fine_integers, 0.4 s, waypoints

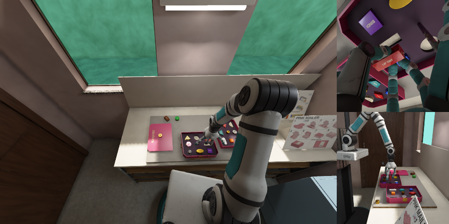R 487 -27 108, 2 -6 -100, 98 22 0, 19, tips 0 -19 147, 104 -34 137, 10 14 147, -10 14 146, -104 -34 136. Base. Camera 18 202 921, 64 13 -75, 20 -98 0
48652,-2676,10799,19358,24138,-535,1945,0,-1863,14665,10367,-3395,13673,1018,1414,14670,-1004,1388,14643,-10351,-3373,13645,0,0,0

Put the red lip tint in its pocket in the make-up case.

48541,-2700,9582,19373,24164,-650,492,0,-1456,14467,10449,-3350,13598,973,1143,14523,-978,1106,14520,-10414,-3371,13566,11,-51,-1
